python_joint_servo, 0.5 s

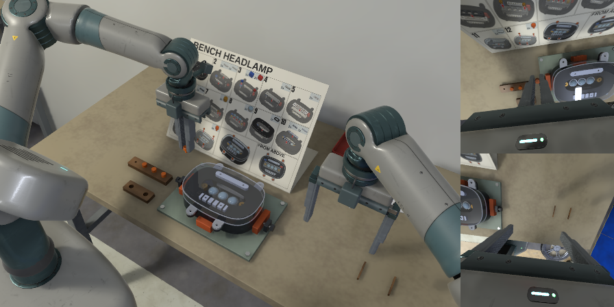R joints 113 53 -86 114 -68 104 -121, 502 -280 167, 0 0 -100, 10 -99 0, 128. L joints 124 37 -112 113 114 -79 75, 531 170 109, 1 -1 -100, 11 -99 1, 12. Torso joints 559. Camera -15 -396 840, 57 44 -70, 62 -78 2
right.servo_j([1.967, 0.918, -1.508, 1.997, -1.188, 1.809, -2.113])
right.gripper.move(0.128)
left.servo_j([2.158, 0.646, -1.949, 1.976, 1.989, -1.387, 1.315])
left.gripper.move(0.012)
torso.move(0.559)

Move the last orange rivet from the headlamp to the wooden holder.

left.servo_j([2.192, 0.965, -2.034, 2.193, 1.883, -1.427, 1.236])
left.gripper.move(0.000)
